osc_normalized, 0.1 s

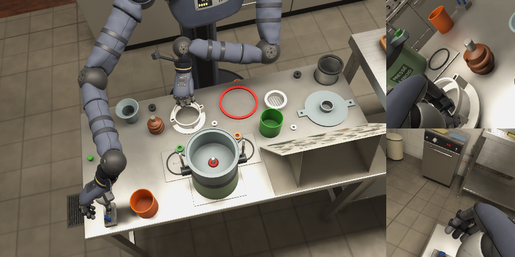R 634 -578 121, 34 -5 -94, -14 -99 0, 34, tips 15 22 125, 21 71 125, 4 71 125, -12 72 122, -28 74 109. L 291 -200 63, 0 0 -100, -91 41 0, 0, tips 17 -41 123, 18 -55 126, 4 -50 123, -13 -48 121, -28 -51 109. Base. Camera 1023 -286 1178, -47 7 -88, 32 94 -9

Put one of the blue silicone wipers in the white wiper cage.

[0.000, 0.000, 0.000, 0.000, 0.000, 0.000, 0.30, 0.000, 0.000, 0.000, 0.000, 0.000, 0.000, 0.000, 0.000, 0.000, 0.000, 0.000, 0.000, 0.000, 0.000, 0.000, -0.001, 0.004, 0.066, 0.000, 0.000, 0.000, 1.00, 0.000, 0.000, 0.000, 0.000, 0.000, 0.000, 0.000, 0.000, 0.000, 0.000, 0.000, 0.000, 0.000, 0.000, 0.000, 0.000, 0.000, 0.000]
